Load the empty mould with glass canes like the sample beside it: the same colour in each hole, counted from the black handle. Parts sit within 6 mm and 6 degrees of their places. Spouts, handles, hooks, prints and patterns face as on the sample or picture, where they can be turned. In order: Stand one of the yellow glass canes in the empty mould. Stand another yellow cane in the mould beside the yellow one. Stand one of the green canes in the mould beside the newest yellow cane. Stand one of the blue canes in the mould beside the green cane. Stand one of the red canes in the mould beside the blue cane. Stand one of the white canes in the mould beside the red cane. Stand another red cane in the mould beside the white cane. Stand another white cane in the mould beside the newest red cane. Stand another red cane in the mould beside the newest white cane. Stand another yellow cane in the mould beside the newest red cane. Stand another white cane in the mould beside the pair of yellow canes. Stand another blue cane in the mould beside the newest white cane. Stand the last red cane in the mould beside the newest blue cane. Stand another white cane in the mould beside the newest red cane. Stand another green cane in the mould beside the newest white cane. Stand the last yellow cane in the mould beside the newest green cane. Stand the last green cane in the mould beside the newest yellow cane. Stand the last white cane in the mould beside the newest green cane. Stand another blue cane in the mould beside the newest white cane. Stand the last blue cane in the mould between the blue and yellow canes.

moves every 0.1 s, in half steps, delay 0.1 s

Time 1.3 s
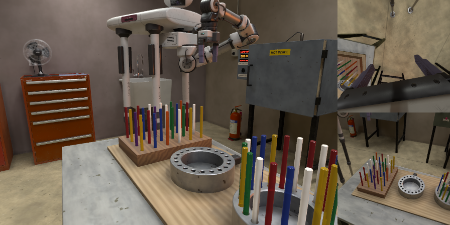C514 R543506510501600499562500579110e605472570

hold
B501498498
B505493492
B511486484
B516480476
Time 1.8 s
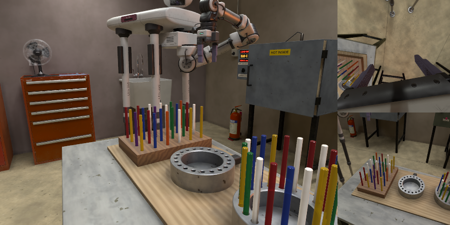C514 R540506505501600499563501577110e604472564

B521473470
B524468464
B527464459
B529461455
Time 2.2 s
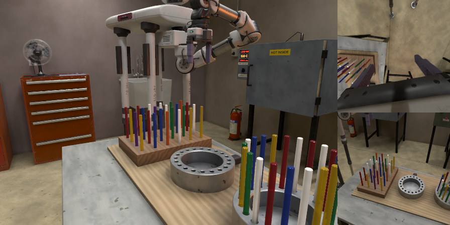C514 R526506483500600499571500570110e595472535

B530458453
B531457452
B531458452
B529461454
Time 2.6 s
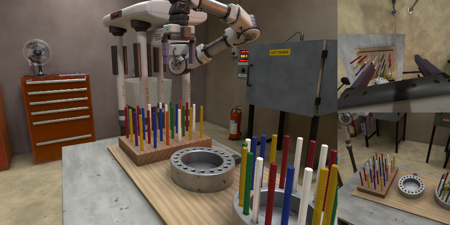C514 R502506455500600499580500559110e578472497

B527464458
B524467463
B521472468
B516478475
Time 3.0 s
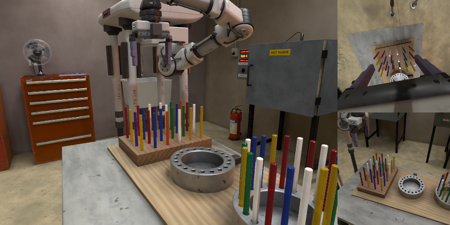C514 R480506435500600499587500550110e561472469

B512485482
B506492490
hold
hold
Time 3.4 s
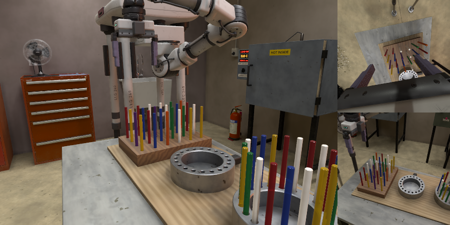C514 R473506430500600499588500547110e555472460

hold
hold
hold
hold
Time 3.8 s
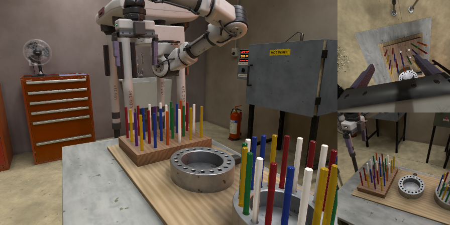C514 R474506431500600499588500547110e555472461

hold
R506504487500496500460
R514510471500492500460
R524516449500490500460
R531522430500486500500
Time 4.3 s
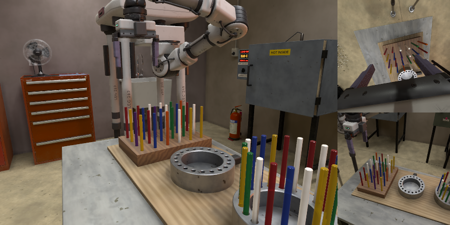C514 R476507427500600499587500550110e556474460

R536526420500484500460
R537526418500484500460
R532524427500484500460
R526520441500484500462
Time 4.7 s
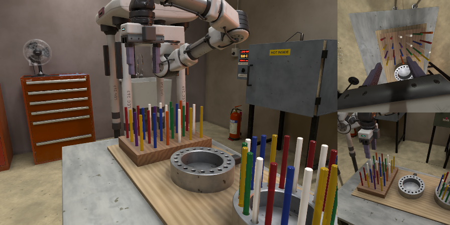C514 R483513410500600500580500560053e556478458

R518512458498488499500
R513508473498492499500
R506504487
R502502496500498500500
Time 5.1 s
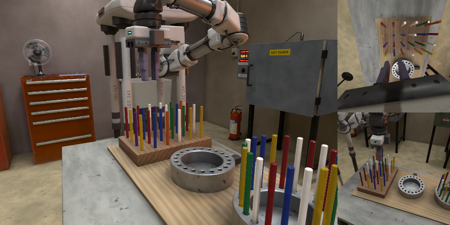C514 R487515402500600500575500566022e555479456

hold
hold
hold
R492508494500486500500
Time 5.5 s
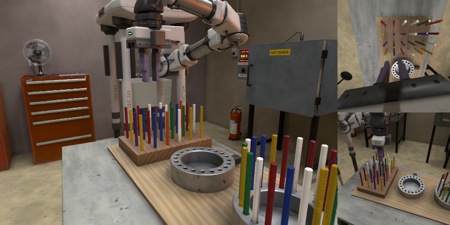C514 R487515401500600500575500566022e555479456

R484520483500470500500
R475538473500464500500
R469554468500464500500
R474562475500464500500
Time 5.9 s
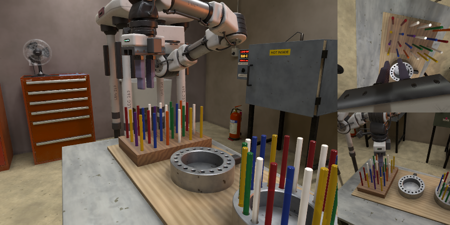C514 R482523396500600500557500582022e551480452

R485558484500466500500
R494544493498478499500
R498528499
R498514499499500502500
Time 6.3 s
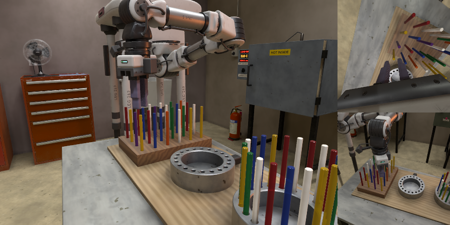C514 R480533394500600500542500591022e550483450

R500504500
hold
hold
hold
R499520502
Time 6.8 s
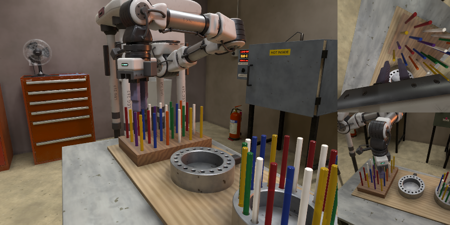C514 R480533394500600500543500590022e550483450

R500538504
R501544503
R500536500
R499522502
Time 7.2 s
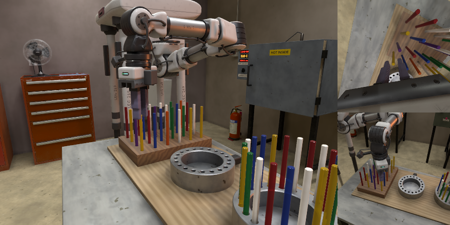C514 R480541395500600500543500590022e552487450

hold
R500500500
R501500498500500500478
hold
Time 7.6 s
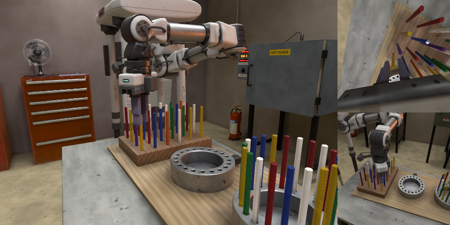C514 R480542395500600500543500590022e552487450

hold
hold
hold
hold
R500496500
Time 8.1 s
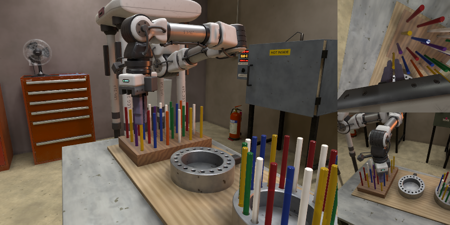C514 R480543395500600500543500590007e552487450

R500482500
R500462500
R500434500
R504414495
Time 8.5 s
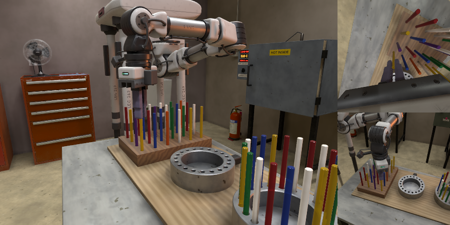C514 R480534395500600500543500590007e551484450

R527420475
R555444453
R576474437
R584494429
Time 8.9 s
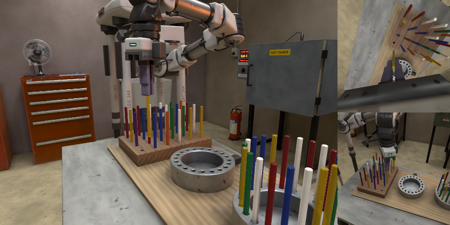C514 R490522386499600500543500590007e550480452

R585504427
R585506427
R587506428
R584506429
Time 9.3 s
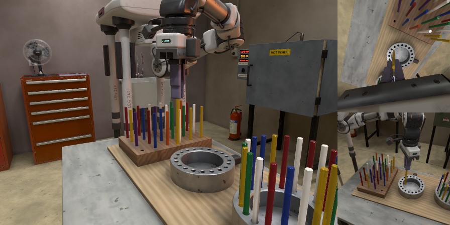C514 R509522371499600501543500591007e549483449

R573516439
R556526451
R532530471
R512528488
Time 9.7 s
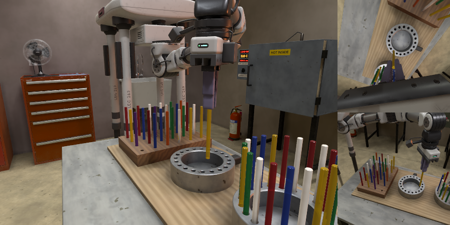C514 R521527360499600501542500591007e545486445

R504516497
R500506500
hold
hold
hold
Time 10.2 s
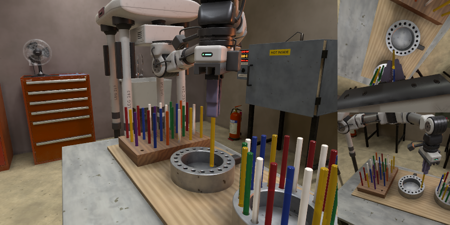C514 R521529360500600500543500590007e546487445

R501510498
R499520497
R498522499
R500522500
R500528500
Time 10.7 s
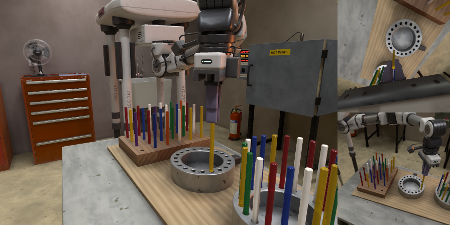C514 R521533360500600500543500590007e546489445

R500534500
R500532500
R500524500
R500514500
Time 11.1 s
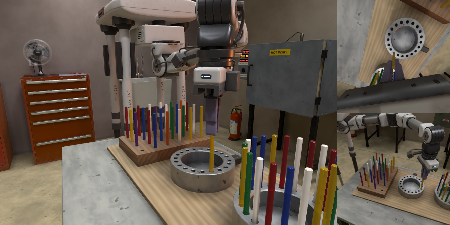C514 R521539360500600500543500590007e548492445

hold
hold
R500502500500500500515
hold
hold
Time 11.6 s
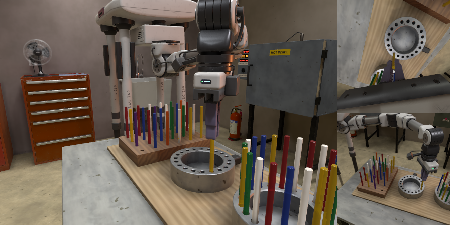C514 R521540360500600500543500590007e548492445

hold
hold
hold
R500490500
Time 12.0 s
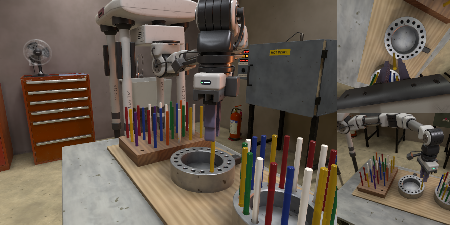C514 R521540360500600500543500590022e548492445

R500474500
R499450502
R500422504
R498422528500492500500
